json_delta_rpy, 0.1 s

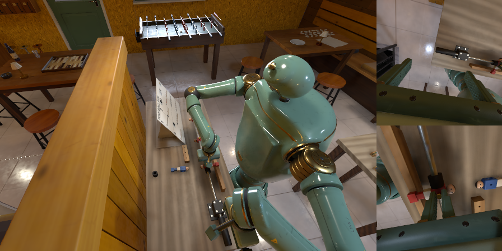R 328 -8 82, 0 0 -100, 100 -1 0, 11. L 358 359 334, 0 0 -100, 0 -100 0, 110. Base. Camera 506 453 926, -11 -67 -74, -99 17 -1

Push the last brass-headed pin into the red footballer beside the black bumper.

{"right": {"position": {"x": -0.2, "y": 0.0, "z": -3.5}, "grip": 0.00}}
